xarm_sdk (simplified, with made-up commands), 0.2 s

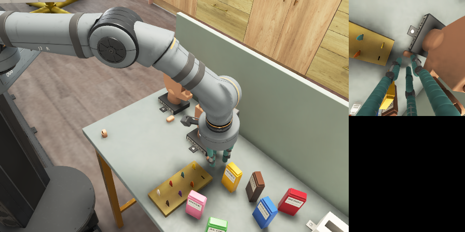R 729 -43 32, 14 18 -97, -43 90 11, 31. Base. Camera 625 -529 682, -5 70 -71, 99 11 4
arm.set_servo_cartesian([729.3, -42.7, 31.5, 173.6, 11.5, -155.8])
arm.set_gripper_position(208)
base.move(0.0, 0.0, 0.0)

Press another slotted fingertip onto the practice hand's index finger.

arm.set_servo_cartesian([729.3, -43.0, 27.9, 173.6, 11.5, -155.8])
